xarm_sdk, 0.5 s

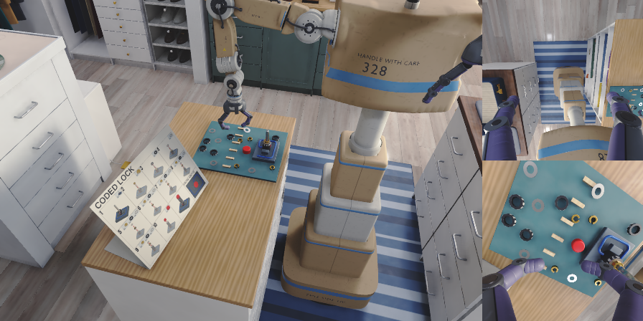R 30 -533 139, -1 0 -100, -44 90 1, 48, tips 0 -32 130, 0 32 130. L 396 82 616, 1 0 -100, 0 -100 0, 126, tips 0 75 146, 0 -74 147. Base. Camera 1119 -258 1062, -69 -16 -70, -22 98 -1
right.set_servo_cartesian([30.4, -533.4, 139.5, 179.6, -0.2, -153.8])
right.set_gripper_position(324)
right.move_thumb(0.0, -32.3, 129.9)
right.move_index(0.0, 32.4, 130.3)
left.set_servo_cartesian([395.9, 82.2, 616.4, -180.0, -0.8, -0.1])
left.set_gripper_position(850)
left.move_thumb(0.0, 74.5, 146.0)
left.move_index(0.0, -74.1, 146.5)
base.move(0.0, 0.0, 0.0)

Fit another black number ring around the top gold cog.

right.set_servo_cartesian([48.6, -652.3, 72.9, 180.1, -0.3, -159.1])
right.set_gripper_position(327)
right.move_thumb(0.0, -32.3, 129.8)
right.move_index(0.0, 33.1, 129.8)
left.set_servo_cartesian([396.2, 81.9, 616.1, -180.0, -0.7, -0.1])
